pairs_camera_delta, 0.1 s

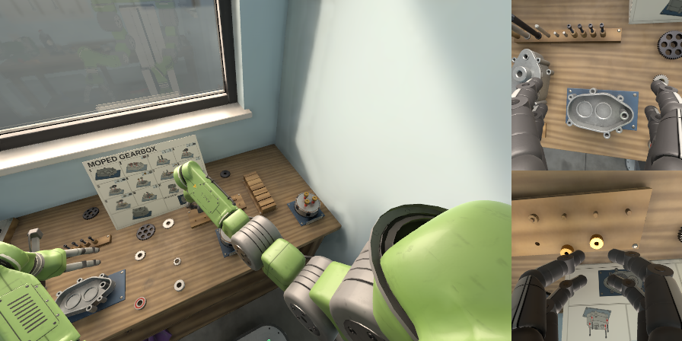R -239 133 848, -10 47 88, -93 26 -25, 27, tips 18 -21 146, 18 22 146, -18 22 146, -18 -21 147. L -554 277 568, -30 41 86, 89 -20 40, 126, tips 18 74 147, 18 -74 147, -18 -74 147, -18 74 147. Base. Camera 767, 0 -70 -72

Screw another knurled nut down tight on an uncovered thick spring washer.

R: position x=-2 y=+3 z=+5 rotation rx=+0.9 ry=-1.7 rz=-0.8 grip=+1 index index_x=+0 index_y=+0 index_z=+0 middle middle_x=+0 middle_y=+0 middle_z=+0 ring ring_x=+0 ring_y=+0 ring_z=+0 | L: position x=+0 y=+0 z=+0 | base forward=+0 left=+0 turn_left=+0.0
